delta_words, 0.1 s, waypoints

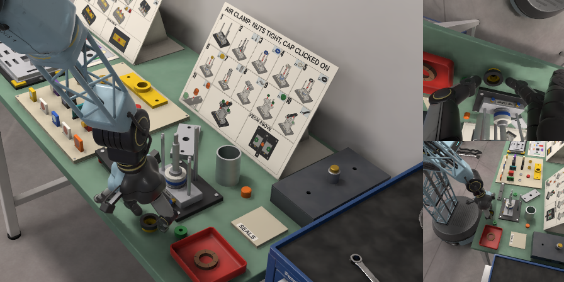R -99 947 1002, 15 97 19, -79 0 62, 51, tips 0 -38 176, 30 121 160, 0 36 178, -30 125 157. Base. Camera 981, 2 60 80, 100 -4 0

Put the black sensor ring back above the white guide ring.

R down 7 near 1 tipaway 0 close 8t500504500i500504496m500495500r500500500 B500500500
